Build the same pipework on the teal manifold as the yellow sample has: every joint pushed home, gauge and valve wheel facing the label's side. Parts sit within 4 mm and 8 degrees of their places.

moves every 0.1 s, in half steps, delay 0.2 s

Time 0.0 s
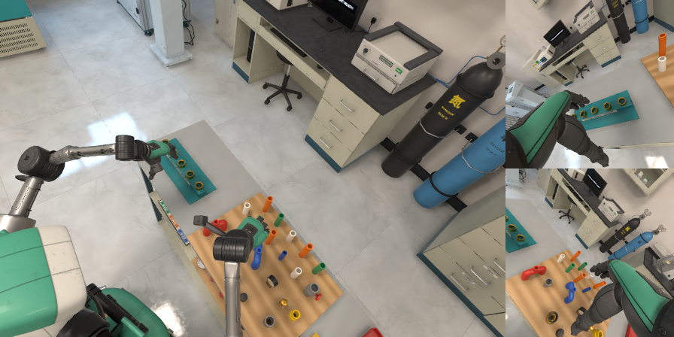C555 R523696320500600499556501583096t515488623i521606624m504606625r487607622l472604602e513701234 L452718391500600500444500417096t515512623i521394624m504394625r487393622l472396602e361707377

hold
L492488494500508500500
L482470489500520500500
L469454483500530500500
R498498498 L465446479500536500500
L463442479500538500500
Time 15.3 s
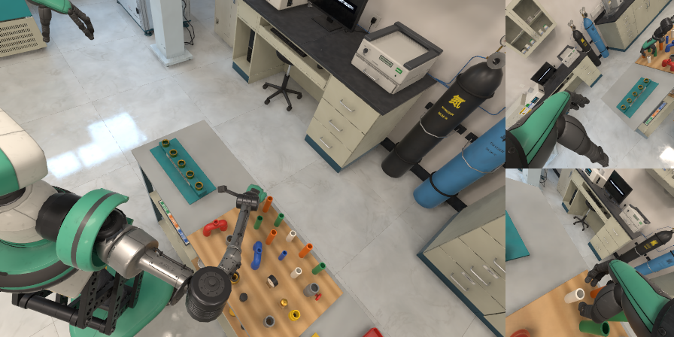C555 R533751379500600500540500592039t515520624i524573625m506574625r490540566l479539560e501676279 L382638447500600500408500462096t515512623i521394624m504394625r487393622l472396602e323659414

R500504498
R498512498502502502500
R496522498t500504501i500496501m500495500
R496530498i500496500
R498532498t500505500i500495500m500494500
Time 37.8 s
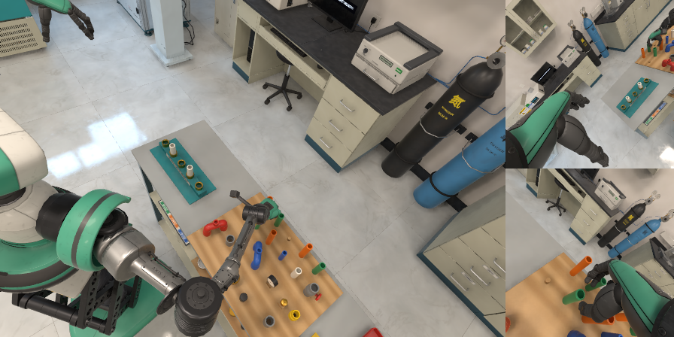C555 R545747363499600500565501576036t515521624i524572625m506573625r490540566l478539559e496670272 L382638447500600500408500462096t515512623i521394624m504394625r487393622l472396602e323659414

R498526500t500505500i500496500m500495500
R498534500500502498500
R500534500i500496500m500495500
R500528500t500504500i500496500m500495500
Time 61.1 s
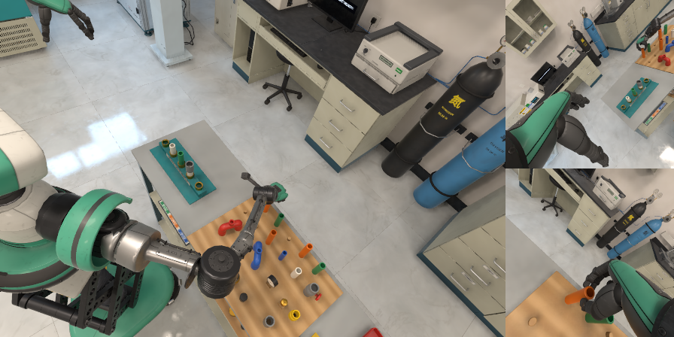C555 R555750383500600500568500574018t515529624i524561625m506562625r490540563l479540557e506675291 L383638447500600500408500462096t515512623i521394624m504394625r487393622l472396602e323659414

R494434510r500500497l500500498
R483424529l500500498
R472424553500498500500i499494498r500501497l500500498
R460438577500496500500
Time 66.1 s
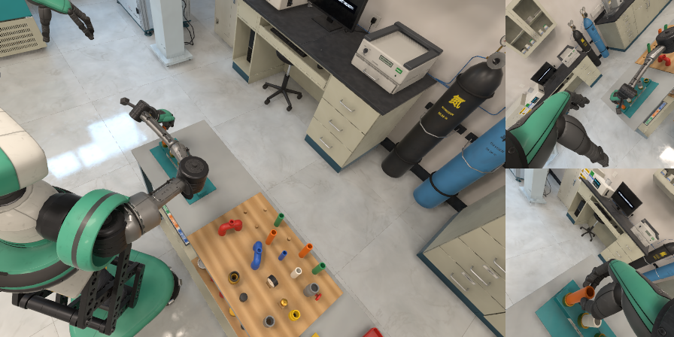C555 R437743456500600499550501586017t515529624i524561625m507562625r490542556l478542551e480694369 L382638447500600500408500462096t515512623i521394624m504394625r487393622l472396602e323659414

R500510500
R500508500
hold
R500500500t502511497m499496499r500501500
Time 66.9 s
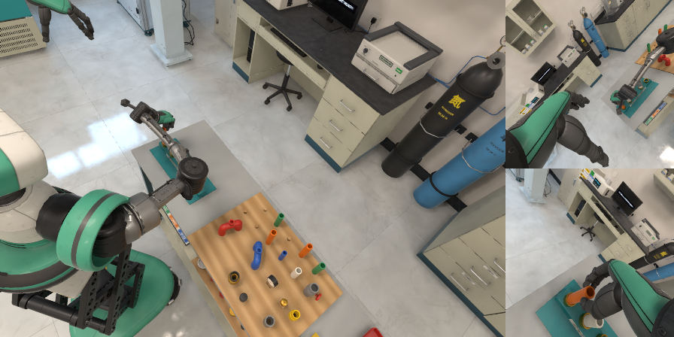C555 R436745456500600499550501586017t516529624i524561625m506562625r490543556l478542551e480695370 L382638447500600500408500462096t515512623i521394624m504394625r487393622l472396602e323659414

hold
R502500498t501507498i499496499m500497499
Rt500502500i500499500m500499500
R502498500t500499500i500501500m500501500
Rt500499500i500501500m500502500
Rt500498500i500502500m500502500
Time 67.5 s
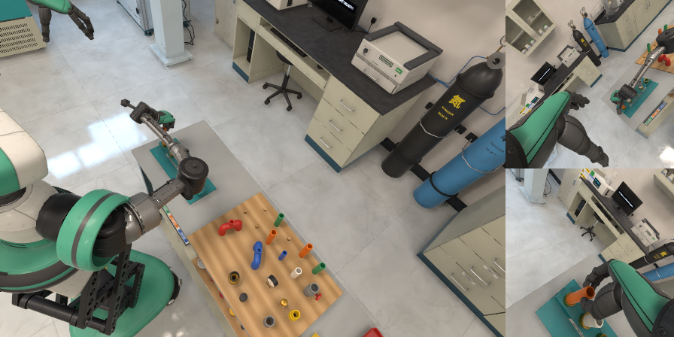C555 R437745456500600499550501586019t515528624i524562625m506562625r490543556l478542551e480695369 L382638447500600500408500462096t515512623i521394624m504394625r487393622l472396602e323659414

R498496500t500498500i500503500m500503500
R500484500t500495500i500508500m500506500r500499502l500499501
R502466498m500506500r500498503l501499504
R510450490t500498500r500498507l501498506
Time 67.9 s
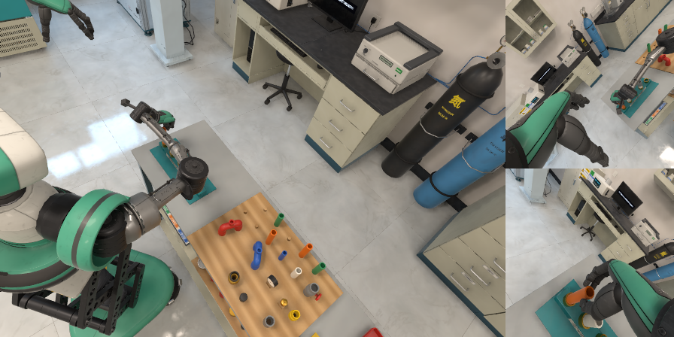C555 R437743456500600499550501586026t515525624i524566625m506566625r490543556l478541551e480694369 L382638447500600500408500462096t515512623i521394624m504394625r487393622l472396602e323659414

R521440479t500499500i500503500m501503500r500500504
R547450457t500498501i500502500m501503501r500499503l500500502
R570468436i500502500r500500502l500500502
R584486423t500499500m500501500e575486418
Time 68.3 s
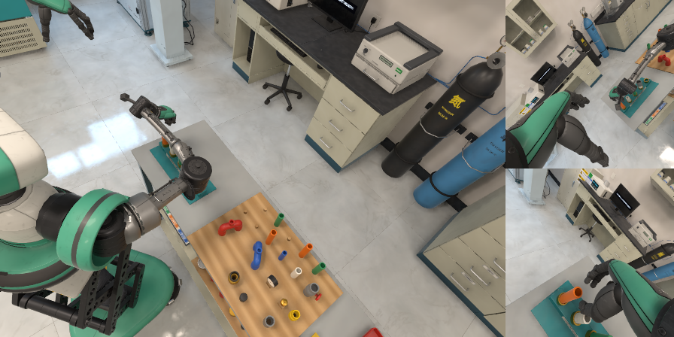C555 R441733452500600500550500586035t515522624i524572626m506572625r490541562l478539557e486691366 L382638447500600500408500462096t515512623i521394624m504394625r487393622l472396602e323659414

R588494421r500500502l501499502
R588500421r500500502l501500502
R588502421498498500500
R586504421r500499501l500500501
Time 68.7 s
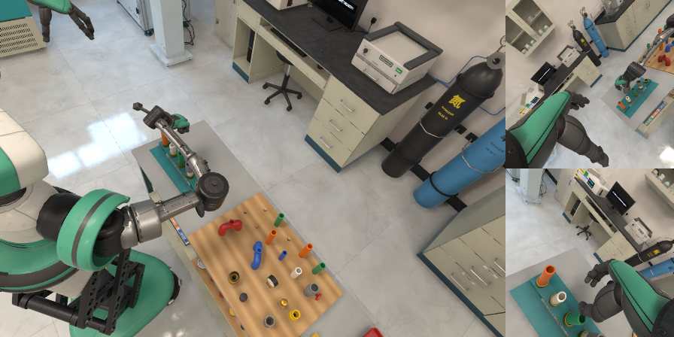C555 R459731437500600500551500586037t515521624i524573626m506573625r490541565l479539559e500689348 L383638447500600500408500462096t515512623i521394624m504394625r487393622l472396602e323659414

R586504419
R588504419
R588506421
R588506421500498500500
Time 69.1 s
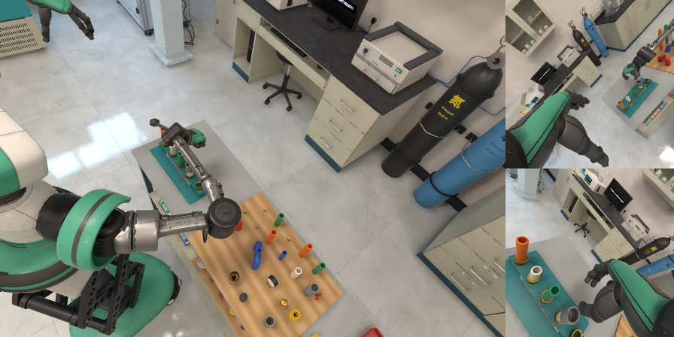C555 R476732420500600500550500587037t515521624i524573626m506573625r490540566l479539560e508686325 L382638447500600500408500462096t515512623i521394624m504394625r487393622l472396602e323659414

R586506421
R586504421
R586504421
R588506421
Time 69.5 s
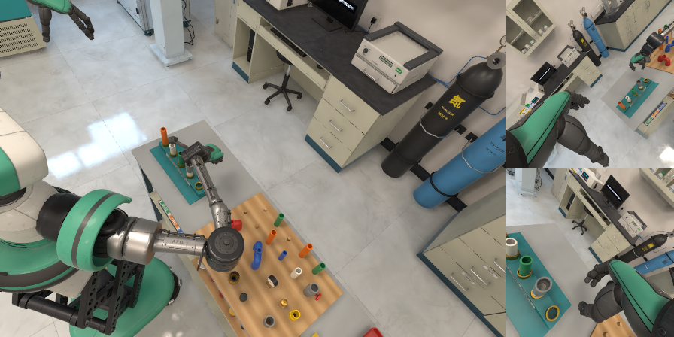C555 R494733405500600500549500587037t515521624i524573626m506573625r490540566l479539560e508679301 L382638447500600500408500462096t515512623i521394624m504394625r487393622l472396602e323659414

R588508421500498502500e469472409
R588508421e465474419
R588506421500498500500e464476429
R586508421
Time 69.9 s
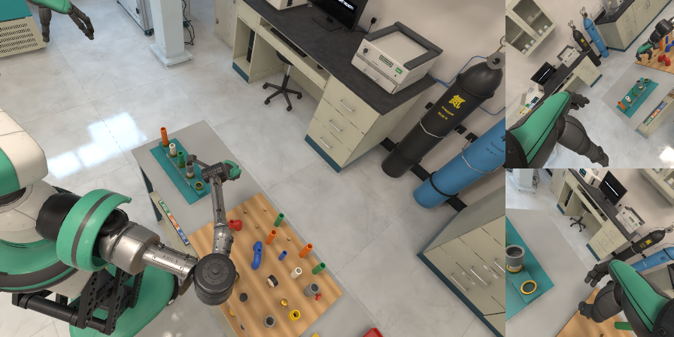C555 R511734389499600500548500588037t515521624i524573626m506573625r490540566l479539560e502672282 L382638447500600500408500462096t515512623i521394624m504394625r487393622l472396602e323659414

R586506423
R586506421
R588508421
R588506421500498500500e479496473
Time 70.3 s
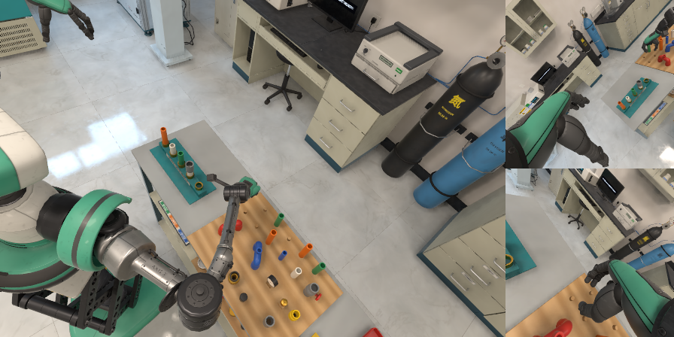C555 R529736373499600500547500588037t515521624i524573626m506573625r490540566l479539560e495667272 L382638447500600500408500462096t515512623i521394624m504394625r487393622l472396602e323659414

R586508421e483508477
R582508425e487514480
R576508430e494516488
R564506440
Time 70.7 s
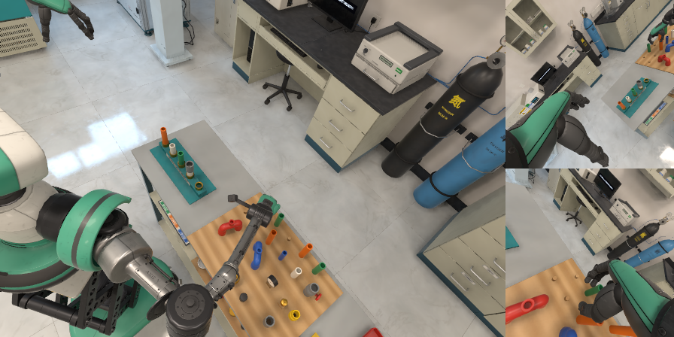C555 R546738357499600500547500588037t515521624i524573626m506573625r490540566l479539560e492668267 L382638447500600500408500462096t515512623i521394624m504394625r487393622l472396602e323659414

R551510452
R531516473
R514520488
R502514498
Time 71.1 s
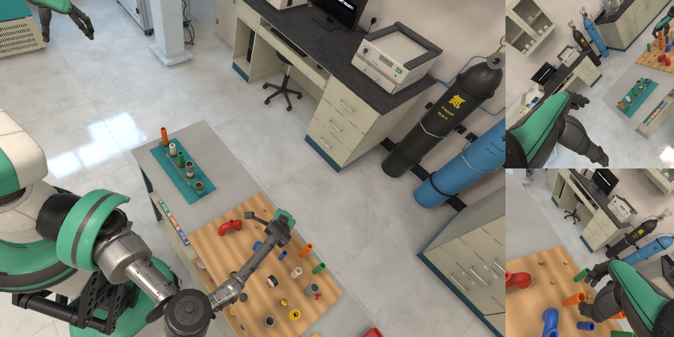C555 R557740347499600500547500588037t515521624i524573626m506573625r490540566l479539560e492671266 L382638447500600500408500462096t515512623i521394624m504394625r487393622l472396602e323659414

R500506500
hold
hold
hold
R500508502
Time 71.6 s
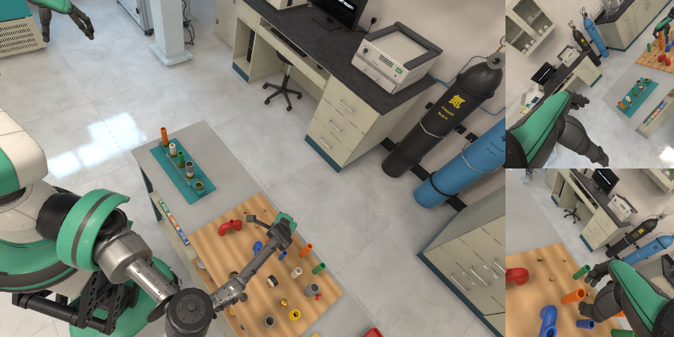C555 R557742347499600500547500588037t515521624i524573626m506573625r490540566l479539560e492671266 L382638447500600500408500462096t515512623i521394624m504394625r487393622l472396602e323659414

R500520504t500502500i500497500m500498500
R500532504500498500500t500504500i500494500m500495500
R502536502t500504500
R502532502t500504500i500494500m500495500
R500524500t500504500i500494500m500495500
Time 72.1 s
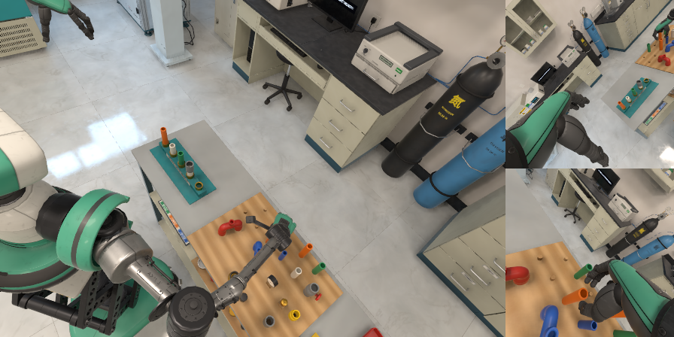C555 R557746347499600500546501589031t515523624i524569626m506569625r490540566l479539560e493672268 L382638447500600500408500462096t515512623i521394624m504394625r487393622l472396602e323659414

R498514500i500494500m500495500
R500506500t500504500i500494500m500495500
Rt500501500m500495500
R500502498t500499500i500500499m500498500
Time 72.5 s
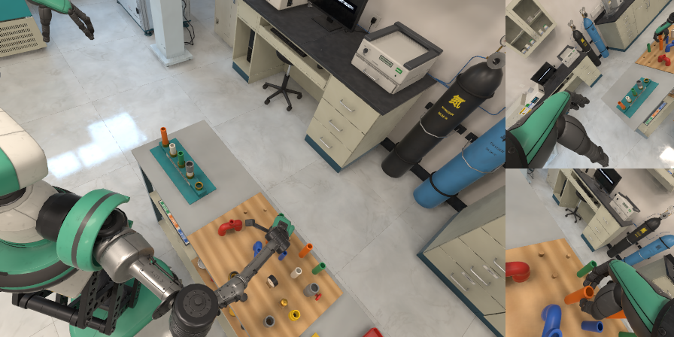C555 R557751348499600500546500589021t515527624i524562626m506564625r490540566l479539560e494673269 L382638447500600500408500462096t515512623i521394624m504394625r487393622l472396602e323659414

Rt500505499i499497499m500499499l500500499
Rt501511497i499495498m500498498r500501498l500500498
Ri499495499r500500497l501500497
Rt501509498m500497499
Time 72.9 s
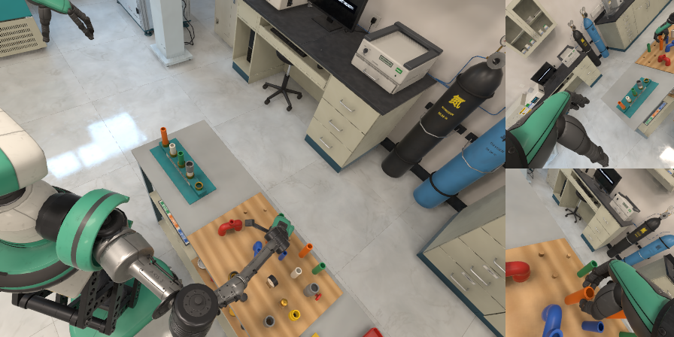C555 R557751348499600500546500589019t515527624i524561625m506562625r490540566l479539559e494673269 L382638447500600500408500462096t515512623i521394624m504394625r487393622l472396602e323659414

R500496500i499494498m500496499r500500497l501501497
R500484500r500500497
R498468500t501509498l500500498
R494448504t501510498i499495499r500500497l500500498
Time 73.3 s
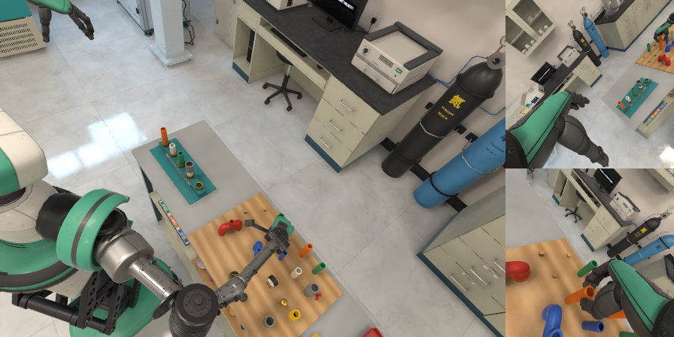C555 R557751348499600500546500589018t515528624i524560625m507562625r491540562l479539556e494673269 L382638447500600500408500462096t515512623i521394624m504394625r487393622l472396602e323659414

R486434508500498500500l500500498
R469424521500492500500r499501497l500501498
R451426534500488500500
R432444550500482500500t501511497i498493498m499496498l500501499
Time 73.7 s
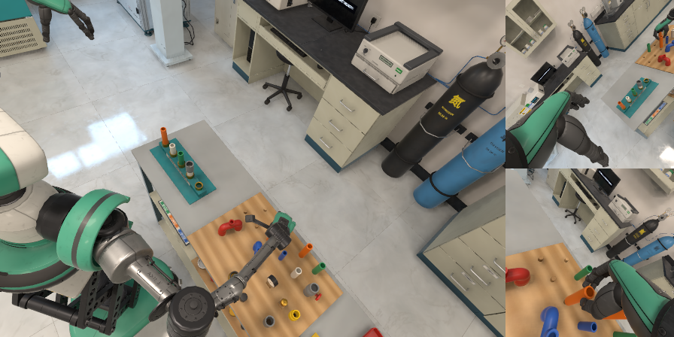C555 R556740349500600500545500589018t515528624i524560626m507562625r491540559l479540553e491670266 L383638447500600500408500462096t515512623i521394624m504394625r487393622l472396602e323659414

R418468561500478500500t501512497m499495498r500501499l500501499e498498498
R410486567500474500500l500501499e506502508
R408496567500472500500t502512497r500501499l500501499e512506514
R408502565500470502500r500501499
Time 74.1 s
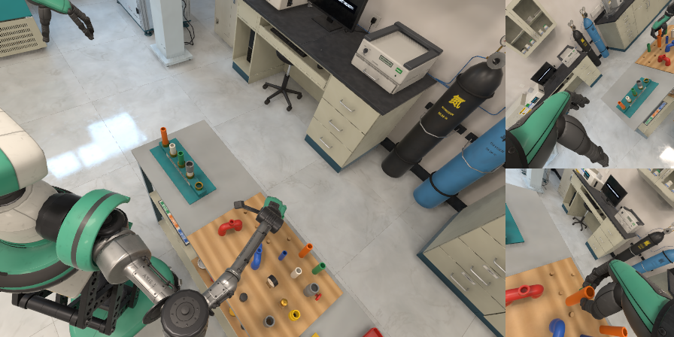C555 R541730359500600500533500594017t515528624i524560626m506561625r490541557l478541552e491669266 L382638447500600500408500462096t515512623i521394624m504394625r487393622l472396602e323659414

R408504565500470502500
R408508565500470500500
R408508567500468500500
R408508567500468500500
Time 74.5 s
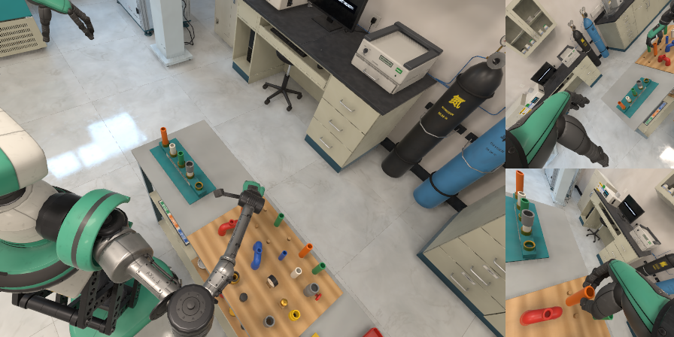C555 R523731372500600499513501599017t515528624i524560626m506561625r490542556l478542551e495669271 L382638447500600500408500462096t515512623i521394624m504394625r487393622l472396602e323659414

R408508565500470502500
R408508565500472500500
R410508565500472500500
R414508563502474500500
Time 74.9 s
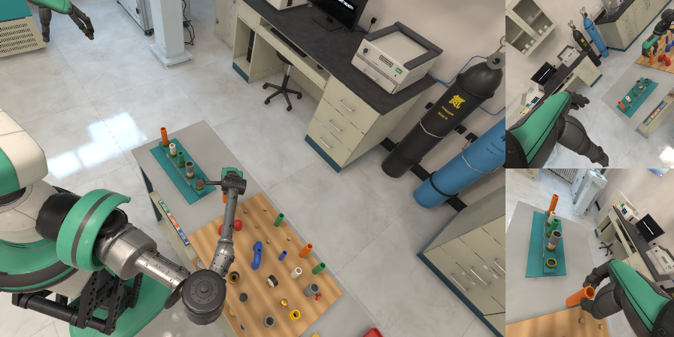C555 R504733386500600499491501600017t515528624i524560626m506561625r490542556l478542551e501672281 L382638447500600500408500462096t515512623i521394624m504394625r487393622l472396602e323659414

R422508556502478502500
R433508546500484500500
R447508538500488500500
R467512523
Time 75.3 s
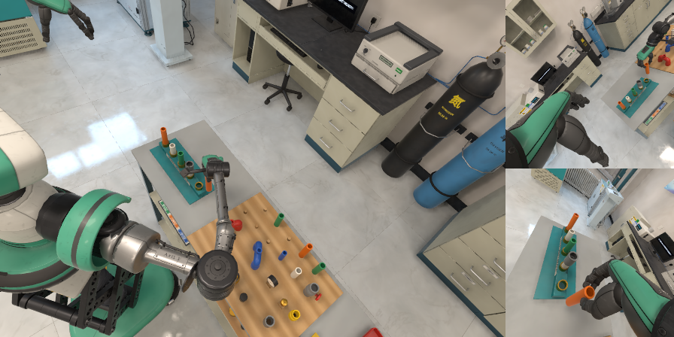C555 R487734398500600499474501597017t515528624i524560626m506561625r490542556l478542551e507676294 L382638447500600500408500462096t515512623i521394624m504394625r487393622l472396602e323659414

R484516510502496500500
R494512502
hold
hold
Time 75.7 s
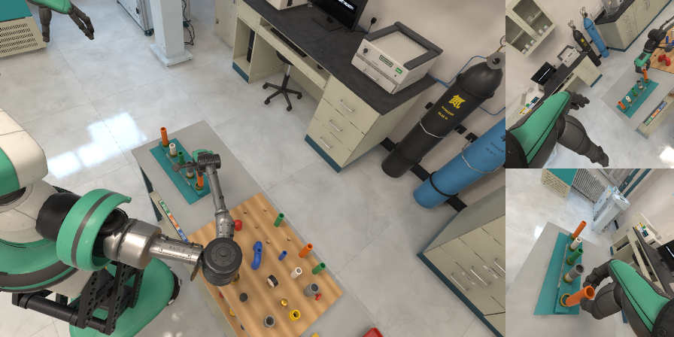C555 R481737402500600499470501595017t515528624i524560626m506561625r490542556l478542551e508678298 L382638447500600500408500462096t515512623i521394624m504394625r487393622l472396602e323659414

hold
R500500500500500502500
R500502500500500504500
R502504500500500506500
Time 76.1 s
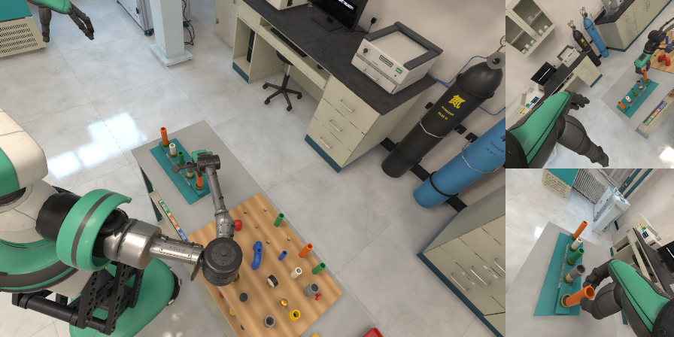C555 R481737402500600500470500595017t515528624i524560626m506561625r490542556l478542551e508678298 L382638447500600500408500462096t515512623i521394624m504394625r487393622l472396602e323659414

R500506500500500508500
R500506500500500506500
R500508498
R500510498
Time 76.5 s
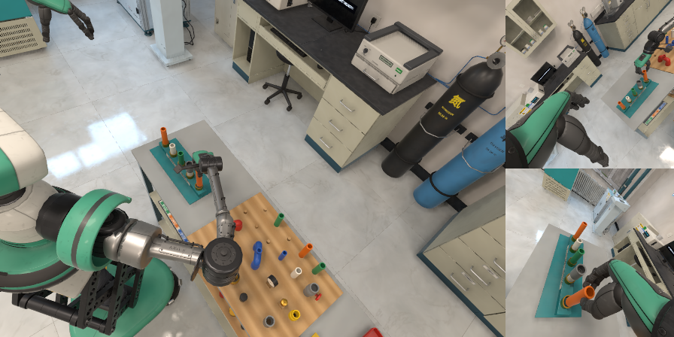C555 R481739402495600500470499595017t515528624i524560626m506561625r490542556l478542551e508678298 L382638447500600500408500462096t515512623i521394624m504394625r487393622l472396602e323659414

R500512500
R500512500
R500512500
R500510500t501512497r500501500
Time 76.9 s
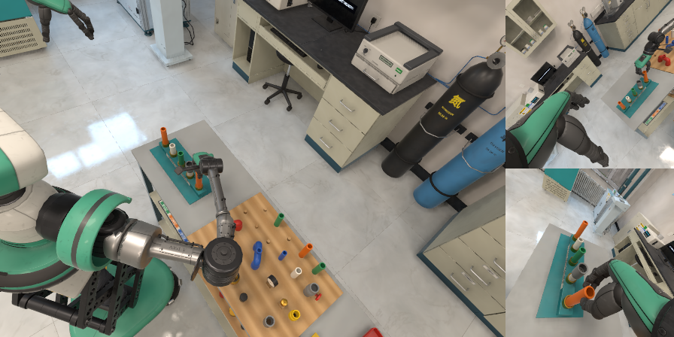C555 R481741402495600500470499595017t515528624i524560626m506561625r490542556l478542551e508678298 L382638447500600500408500462096t515512623i521394624m504394625r487393622l472396602e323659414

R498510500
R498510500
R498510498
R500510500
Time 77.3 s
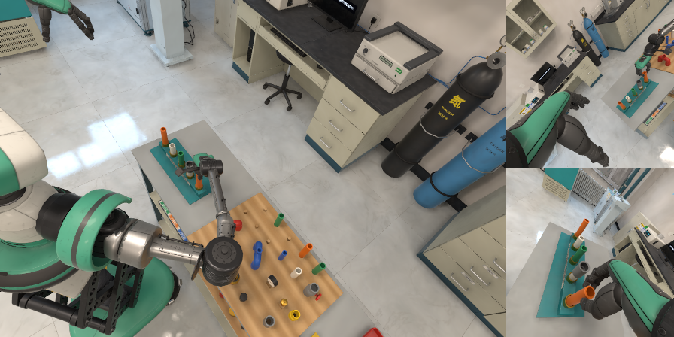C555 R481743402495600500470499595017t515528624i524560626m506561625r490543556l478542551e508679299 L382638447500600500408500462096t515512623i521394624m504394625r487393622l472396602e323659414

R500512500
R500510500
R500500500
hold
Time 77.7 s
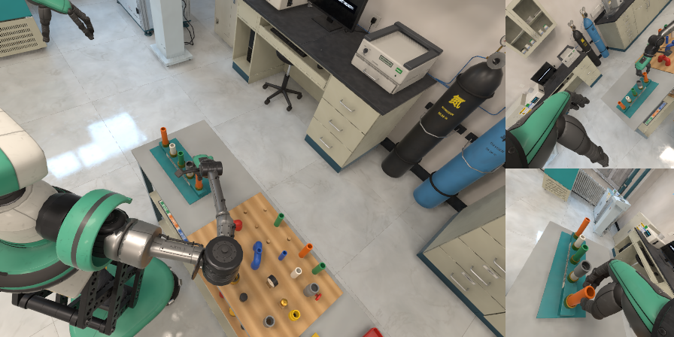C555 R481745402495600500470498595017t515528624i523560626m506561625r490543556l478542551e508679299 L382638447500600500408500462096t515512623i521394624m504394625r487393622l472396602e323659414

R502500500
hold
R500500498
hold
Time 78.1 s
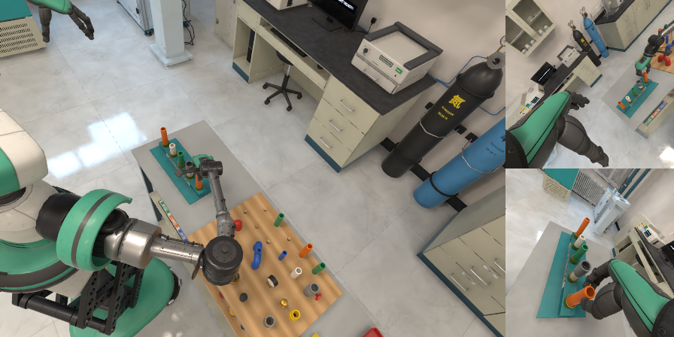C555 R481745402495600500470499595017t515528624i523560626m506561625r490543556l478542551e508679299 L382638447500600500408500462096t515512623i521394624m504394625r487393622l472396602e323659414

Rt501511497m500496499
Rt500505499i500497499m500498500
R500498500t500499500i500501500m500500499
Rt500499500m500501500
Rt500498500i500502500m500502500
Rt500498500i500502500m500502500
Rt500496500i500504500m500504500
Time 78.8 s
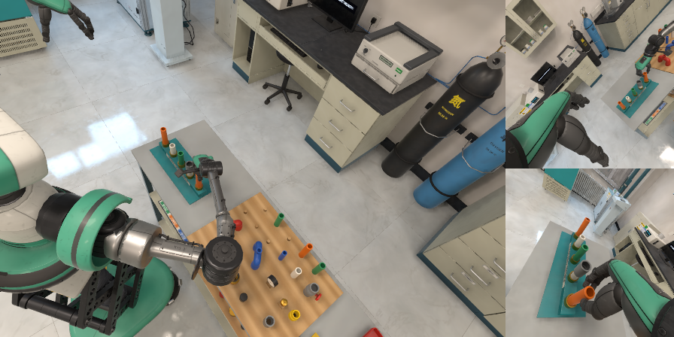C555 R481744402495600500470499595020t514527624i524562626m506563625r490543556l478542551e508679299 L382638447500600500408500462096t515512623i521394624m504394625r487393622l472396602e323659414

R500488500t501495500i500510500m500507500r500498503l501498502
R500474498t501497500i500508499r500497504l500499503
R504452496m500504500r500498506l501498506
R508436492t500501500i500501500l500500504
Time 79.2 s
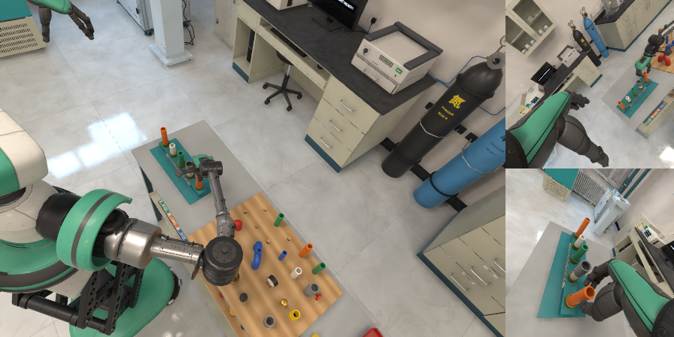C555 R481743402495600500470499595031t515522624i524569626m506568625r490542558l478541552e508678298 L382638447500600500408500462096t515512623i521394624m504394625r487393622l472396602e323659414

R527432477500502500500t500495500i500505500m500506500l500500502
R551440458500504500500t500494500i500506500m501507500r500500502l500500502
R572458440498504500500r500500502
R582480429498506500500m500502500r500500502
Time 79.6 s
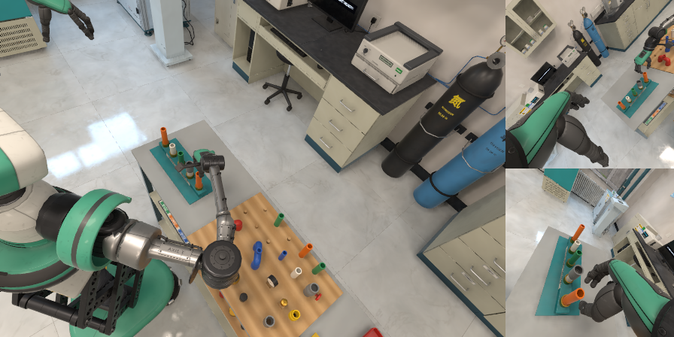C555 R484731399496600500471499596039t515520624i524574625m506574625r490541563l478540557e506675292 L382638447500600500408500462096t515512623i521394624m504394625r487393622l472396602e323659414

R584498423500506500500r500500502l500500501
R582508419500506500500e466486435
R577512418500506500500e466494443
R575516418498508500500l501499501
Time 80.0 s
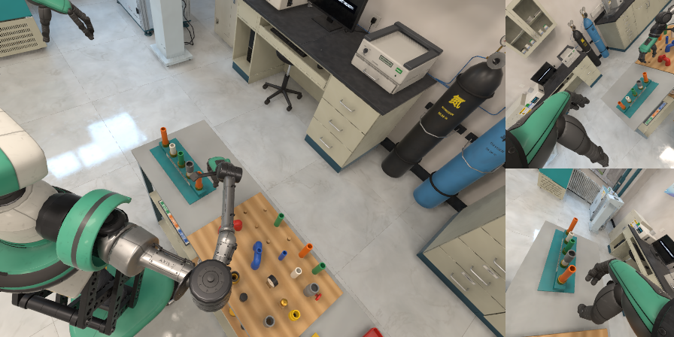C555 R501727385496600500474498597046t515516624i524577625m506577625r490540565l478540559e500670278 L382638447500600500408500462096t515512623i521394624m504394625r487393622l472396602e323659414

R573518416498508498500
R571520414498508498500
R567520410500508500500
R565522408500508500500
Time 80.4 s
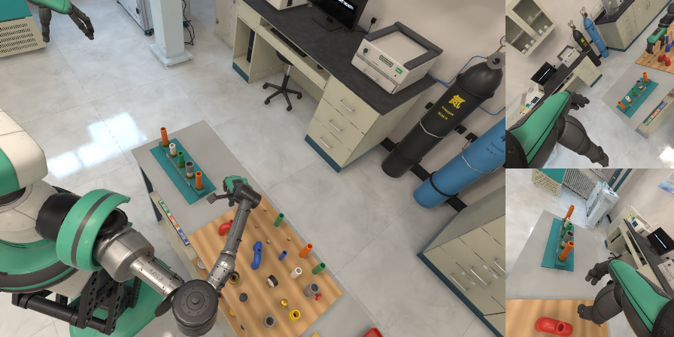C555 R516731368496600500479499598046t515516624i524577625m506577625r490540566l479539560e493669267 L382638447500600500408500462096t515512623i521394624m504394625r487393622l472396602e323659414

R561522406498508498500
R559522406498508498500
R555522404498508498500
R553522402500508500500
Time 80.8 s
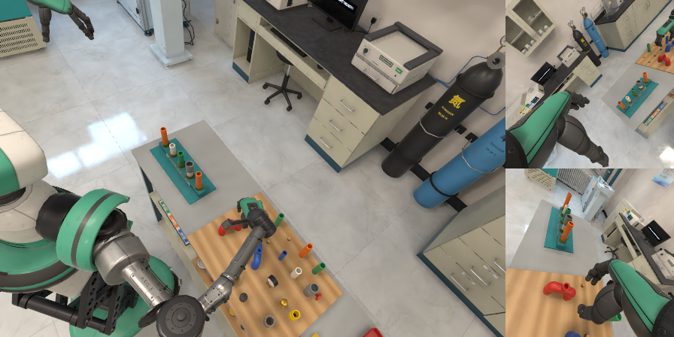C555 R529735349497600500485499599046t515516624i524577625m506577625r490540566l479539560e486670260 L382638447500600500408500462096t515512623i521394624m504394625r487393622l472396602e323659414

R549524400498508500500
R547524398498508498500
R543524397498508498500
R539524397500508498500
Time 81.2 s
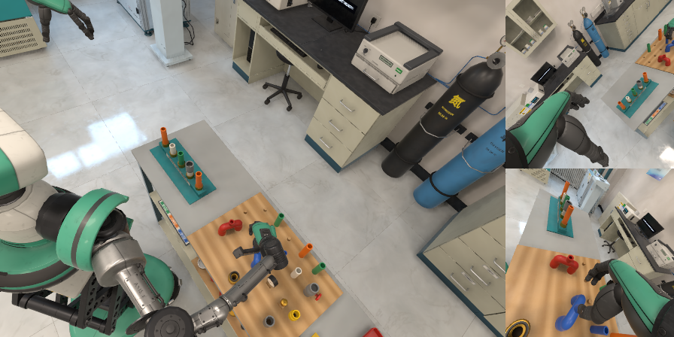C555 R540740329497600500491500600046t515516624i524577625m506577625r490540566l479539560e481672256 L382638447500600500408500462096t515512623i521394624m504394625r487393622l472396602e323659414

R537526395500506500500
R535526395498506500500
R531526395498506500500
R527528395498508498500
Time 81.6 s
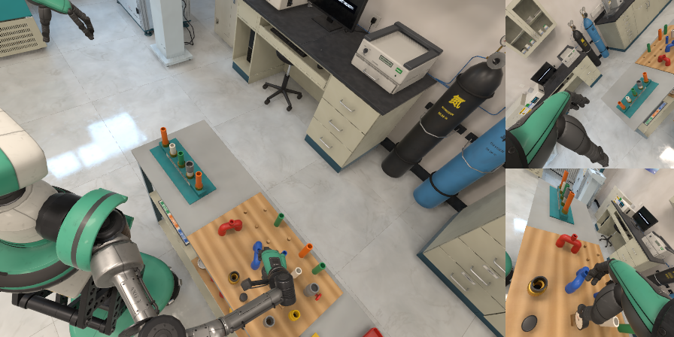C555 R548745308498600501495499600046t515516624i524577625m506577625r490540566l479539560e479676254 L382638447500600500408500462096t515512623i521394624m504394625r487393622l472396602e323659414

R523528397
R521528403498506498500
R516528419
R512528436
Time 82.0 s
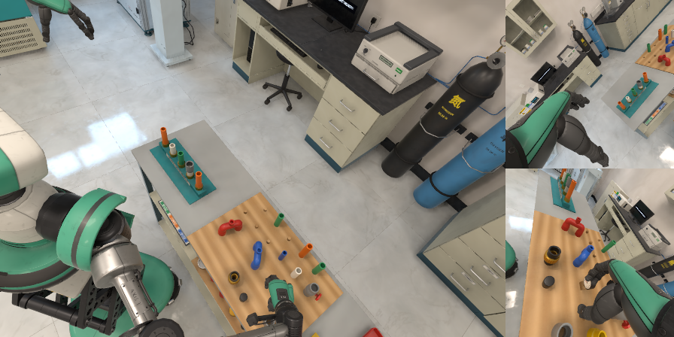C555 R553751284499600500500500600046t515516624i524577625m506577625r490540566l479539560e478681253 L382638447500600500408500462096t515512623i521394624m504394625r487393622l472396602e323659414

R507526458498502500500
R503524480
R502518494
hold
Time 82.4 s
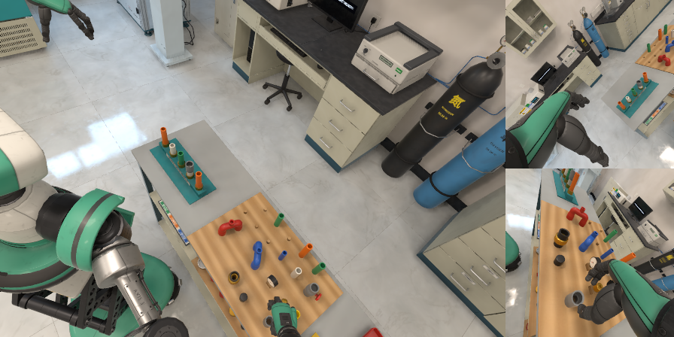C555 R555756275499600500502500600046t515516624i524577625m506577625r490540566l479539560e480685255 L383638447500600500408500462096t515512623i521394624m504394625r487393622l472396602e323659414

R500500500500500500500
hold
hold
R498510500
R498520502t500503500i500497500m500497500
